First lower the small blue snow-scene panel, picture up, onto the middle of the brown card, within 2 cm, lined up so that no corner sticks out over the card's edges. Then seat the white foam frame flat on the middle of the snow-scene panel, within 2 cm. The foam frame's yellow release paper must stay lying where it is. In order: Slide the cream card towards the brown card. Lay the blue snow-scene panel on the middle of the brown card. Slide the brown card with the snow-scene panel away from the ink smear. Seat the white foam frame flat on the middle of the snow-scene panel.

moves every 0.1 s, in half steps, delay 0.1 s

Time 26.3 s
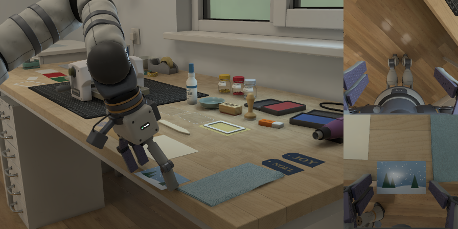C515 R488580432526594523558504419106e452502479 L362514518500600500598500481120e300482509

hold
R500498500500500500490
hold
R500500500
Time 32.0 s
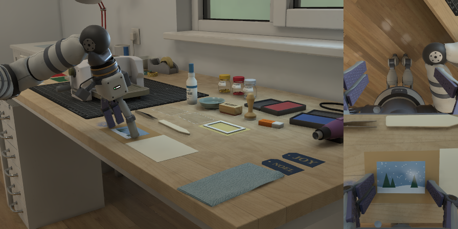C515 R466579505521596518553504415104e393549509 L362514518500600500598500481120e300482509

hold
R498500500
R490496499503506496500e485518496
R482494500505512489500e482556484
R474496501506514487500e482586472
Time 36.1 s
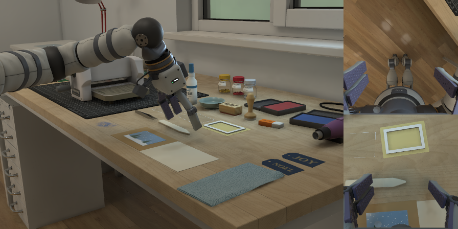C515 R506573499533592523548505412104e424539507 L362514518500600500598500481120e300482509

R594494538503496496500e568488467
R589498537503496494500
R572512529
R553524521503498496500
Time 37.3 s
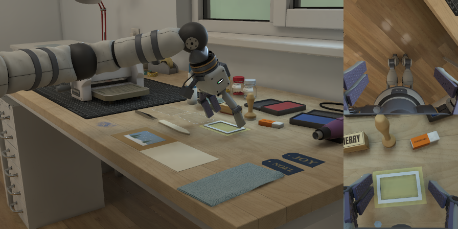C515 R530576509536590526550506414104e443537498 L362514518500600500598500481120e300482509

R497518504500504500500
hold
hold
hold
R500500500500500500485
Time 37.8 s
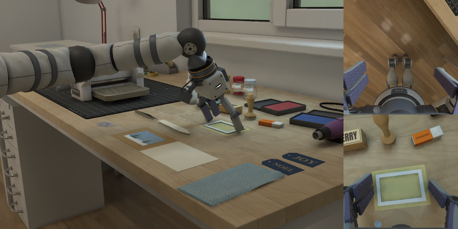C515 R529579509536590526548506413104e442538499 L362514518500600500598500481120e300482509

hold
hold
hold
hold
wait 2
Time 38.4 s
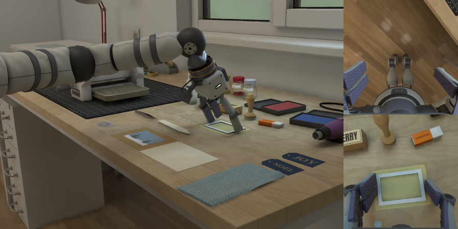C515 R529579509536590526548506413091e442538499 L362514518500600500598500481120e300482509

hold
hold
R500500502
hold
hold
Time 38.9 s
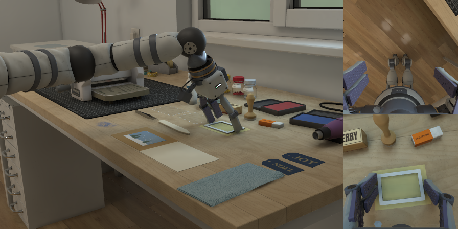C515 R529579509536590526548506413089e442538499 L362514518500600500598500481120e300482509

hold
R500500500500500500492
hold
hold
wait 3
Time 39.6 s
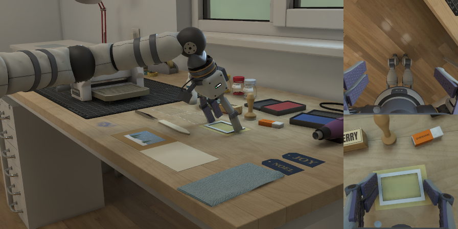C515 R529579510536590526548506413087e442538499 L362514518500600500598500481120e300482509

hold
hold
R500498498
R500488498
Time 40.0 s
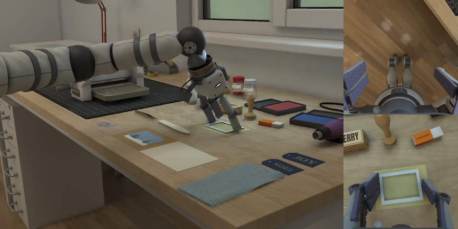C515 R529578510536590526548506413082e442538499 L362514518500600500598500481120e300482509

R500480500
R500478502e506496497
R500484500e506500497
Re500498500
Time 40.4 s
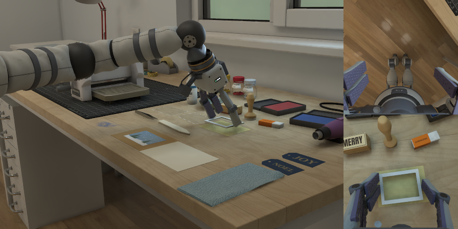C515 R529575510536590526548506413082e442536499 L362514518500600500598500481120e300482509

hold
hold
hold
R479496495
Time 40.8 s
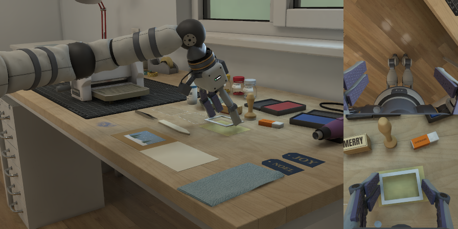C515 R529574509536590526548506413082e442536499 L362514518500600500598500481120e300482509

R454494486
R427494479500502500500e438510536
R412496473e426514538
R403498470498504502500e422514534
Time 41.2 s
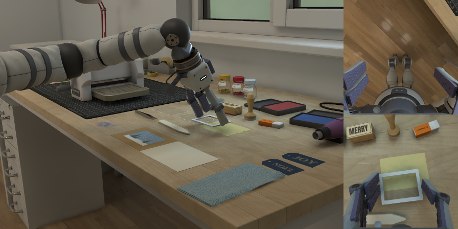C515 R518573506537589526548506412082e435537503 L362514518500600500598500481120e300482509

R401498468e425514528
R401500468498502502500e428512521
R403500470498502502500e428510517
R406500472498504502500e429506513
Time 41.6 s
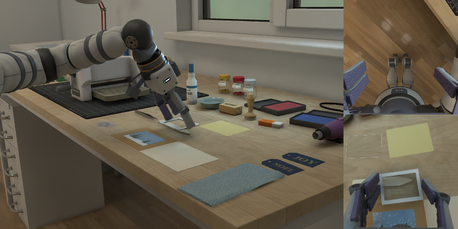C515 R498572499538589526546506411082e418540509 L362514518500600500598500481120e300482509

R410502473e433508509
R426510477499502504500e446510505
R447516483499502504500e462512501
R473516491
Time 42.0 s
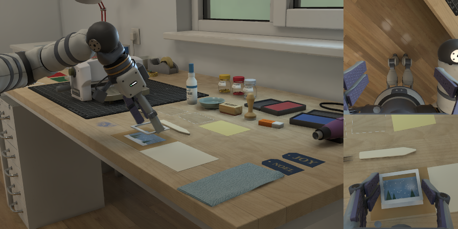C515 R482573494538589525544506411082e404542511 L362514518500600500598500481120e300482509

hold
hold
R500500498
R500502498
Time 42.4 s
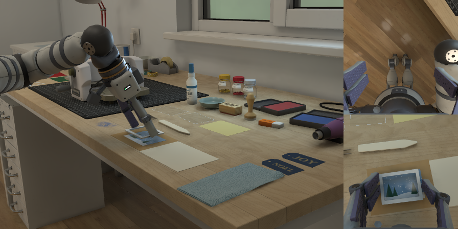C515 R479575493537590524544506410082e401543511 L362514518500600500598500481120e300482509

R500514498
R500524498
R500518498
hold
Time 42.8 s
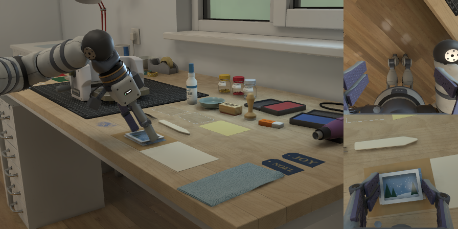C515 R479578493537590524544506410082e401544511 L362514518500600500598500481120e300482509

R500500500
hold
R500500500500500500522
R500500500
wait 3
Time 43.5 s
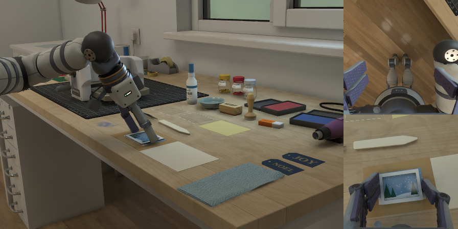C515 R479578493537590524544506410083e401545511 L362514518500600500598500481120e300482509

hold
hold
hold
hold
R500494500
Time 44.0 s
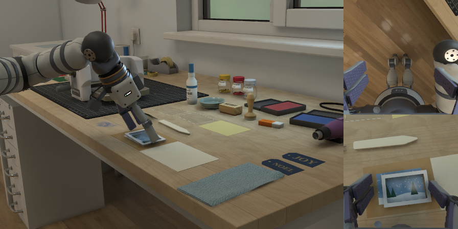C515 R479578493537590524544506410104e401545511 L362514518500600500598500481120e300482509

R500488500
R500482500
R500480500
R500486500
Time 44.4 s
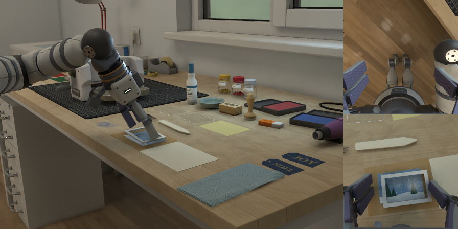C515 R479576493537590524544506410104e401543511 L362514518500600500598500481120e300482509

hold
hold
R499508508
R498518514500498500500
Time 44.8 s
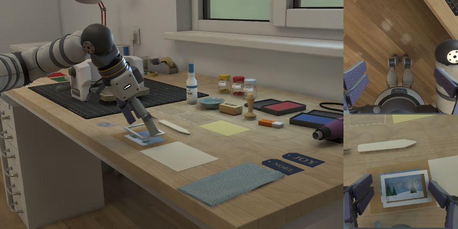C515 R479574493537590524544506410104e402542511 L362514518500600500598500481120e300482509

R496522515e490520497
R497520510498498502500
R499512506493498509500
R502506504488498518500
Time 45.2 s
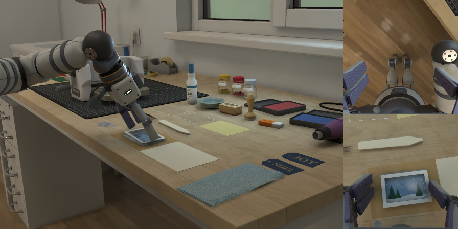C515 R479579496534591522545505411104e400545511 L362514518500600500598500481120e300482509

R502502502485500524500
R502502500483500526500
R502504500483500526500
R502504502485500524500e534468498
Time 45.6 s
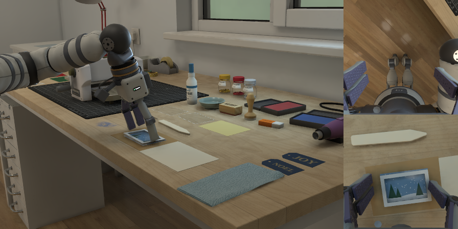C515 R479579496520597513545502411104e406542511 L362514518500600500598500481120e300482509

R502502502490500515500
R500498500
R500494500e496486502
R500488500e500476500
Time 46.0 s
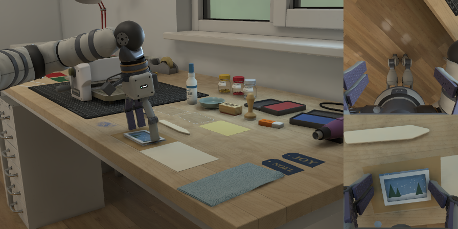C515 R479579496510599506544501410104e410538511 L362514518500600500598500481120e300482509

R500482500e498472500
R500480500e496474501
R498488500e498484500
hold
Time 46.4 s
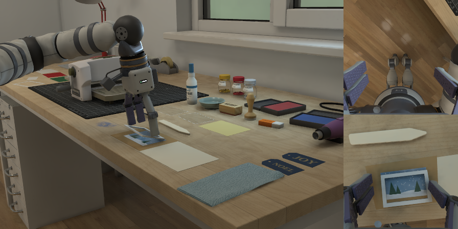C515 R479576496511599507544501410104e410533511 L362514518500600500598500481120e300482509

R500500500
hold
hold
hold
R500506500
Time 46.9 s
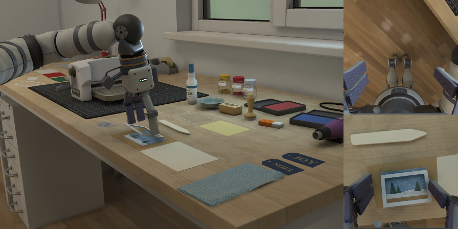C515 R479576496511599507544501410104e410532511 L362514518500600500598500481120e300482509

R500514500500500502500
R500516500497500506500
R502516500493500511500
R502512500490500515500e524490495
